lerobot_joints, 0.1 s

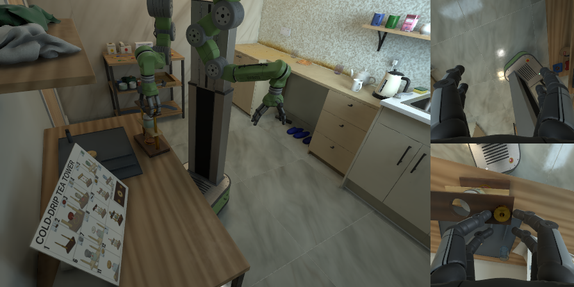R joints -32 -36 79 67 124 141 81, 372 -20 257, 0 -1 -100, 25 97 -1, 36, tips 18 -26 146, 18 26 146, -18 25 147, -18 -25 146. L joints 96 -55 79 81 50 -134 86, 53 464 237, 0 0 -100, 67 -74 0, 126, tips 18 74 147, 18 -74 147, -18 -74 147, -18 74 147. Torso joints 840. Base. Camera 1074 766 791, -71 -42 -57, -54 84 7
{"right_j1.pos": -31.8, "right_j2.pos": -36.0, "right_j3.pos": 78.5, "right_j4.pos": 67.0, "right_j5.pos": 124.2, "right_j6.pos": 141.4, "right_j7.pos": 80.9, "right_grip.pos": 29, "right_thumb_x.pos": 18.2, "right_thumb_y.pos": -26.1, "right_thumb_z.pos": 146.3, "right_index_x.pos": 18.4, "right_index_y.pos": 26.1, "right_index_z.pos": 146.4, "right_middle_x.pos": -18.4, "right_middle_y.pos": 25.3, "right_middle_z.pos": 146.6, "right_ring_x.pos": -18.4, "right_ring_y.pos": -25.1, "right_ring_z.pos": 146.4, "left_j1.pos": 95.9, "left_j2.pos": -55.0, "left_j3.pos": 79.2, "left_j4.pos": 81.5, "left_j5.pos": 49.7, "left_j6.pos": -134.0, "left_j7.pos": 86.1, "left_grip.pos": 100, "left_thumb_x.pos": 18.4, "left_thumb_y.pos": 74.0, "left_thumb_z.pos": 146.6, "left_index_x.pos": 18.4, "left_index_y.pos": -74.1, "left_index_z.pos": 146.5, "left_middle_x.pos": -18.4, "left_middle_y.pos": -74.1, "left_middle_z.pos": 146.5, "left_ring_x.pos": -18.4, "left_ring_y.pos": 74.1, "left_ring_z.pos": 146.5, "t1.pos": 839.7, "forward.pos": 0.0, "left.pos": 0.0, "turn_left.pos": 0.0}

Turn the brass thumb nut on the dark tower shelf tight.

{"right_j1.pos": -33.1, "right_j2.pos": -37.3, "right_j3.pos": 82.2, "right_j4.pos": 63.1, "right_j5.pos": 126.8, "right_j6.pos": 137.9, "right_j7.pos": 56.8, "right_grip.pos": 28, "right_thumb_x.pos": 18.2, "right_thumb_y.pos": -25.9, "right_thumb_z.pos": 146.2, "right_index_x.pos": 18.4, "right_index_y.pos": 26.4, "right_index_z.pos": 146.3, "right_middle_x.pos": -18.4, "right_middle_y.pos": 26.1, "right_middle_z.pos": 146.8, "right_ring_x.pos": -18.4, "right_ring_y.pos": -26.1, "right_ring_z.pos": 146.4, "left_j1.pos": 95.9, "left_j2.pos": -55.1, "left_j3.pos": 79.3, "left_j4.pos": 81.5, "left_j5.pos": 49.7, "left_j6.pos": -134.1, "left_j7.pos": 86.1, "left_grip.pos": 100, "left_thumb_x.pos": 18.4, "left_thumb_y.pos": 74.0, "left_thumb_z.pos": 146.6, "left_index_x.pos": 18.4, "left_index_y.pos": -74.1, "left_index_z.pos": 146.5, "left_middle_x.pos": -18.4, "left_middle_y.pos": -74.1, "left_middle_z.pos": 146.5, "left_ring_x.pos": -18.4, "left_ring_y.pos": 74.1, "left_ring_z.pos": 146.5, "t1.pos": 839.2, "forward.pos": -0.1, "left.pos": 0.0, "turn_left.pos": 0.0}
